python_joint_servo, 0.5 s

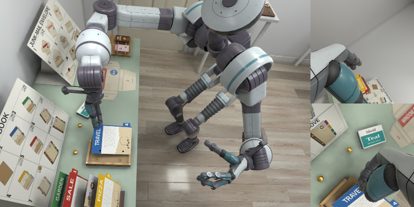R joints 128 29 -86 92 -83 88 -8, 786 37 897, 16 68 -71, -27 -66 -70, 0, tips 25 65 145, 30 78 156, 5 83 156. L joints 17 23 50 142 81 -44 63, 515 418 1033, 65 -76 8, -75 -65 -13, 119, tips 21 13 152, 30 -130 154, 6 -130 154. Torso joints 281. Base. Camera 928 509 1773, -41 -42 -81, -84 52 15
right.servo_j([2.227, 0.501, -1.501, 1.613, -1.447, 1.535, -0.143])
right.gripper.move(0.000)
right.move_thumb(0.025, 0.065, 0.145)
right.move_index(0.030, 0.078, 0.156)
right.move_middle(0.005, 0.083, 0.156)
left.servo_j([0.303, 0.397, 0.881, 2.473, 1.410, -0.769, 1.097])
left.gripper.move(0.119)
left.move_thumb(0.021, 0.013, 0.152)
left.move_index(0.030, -0.130, 0.154)
left.move_middle(0.006, -0.130, 0.154)
torso.move(0.281)
base.move(0.000, 0.000, 0.000)

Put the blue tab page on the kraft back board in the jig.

right.servo_j([2.197, 0.459, -1.474, 1.498, -1.381, 1.538, -0.175])
right.move_thumb(0.026, 0.070, 0.143)
right.move_index(0.030, 0.071, 0.153)
